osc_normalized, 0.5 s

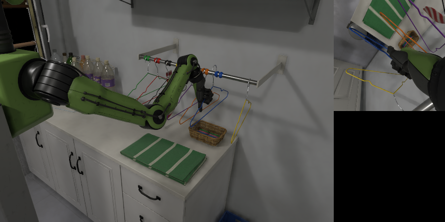R 577 -528 1264, 2 -90 -43, 45 39 -80, 0, tips 54 100 78, 23 46 56, 5 45 53, -13 42 46. Base. Camera -416 -718 1733, 82 35 -46, 40 -92 2

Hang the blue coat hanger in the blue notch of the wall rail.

[0.192, -0.032, -0.052, 0.099, 0.017, 0.014, 1.00, 0.000, 0.000, 0.000, 0.000, 0.000, 0.000, 0.000, 0.000, 0.000, 0.000, 0.000, 0.000, 0.000, 0.000, 0.000]
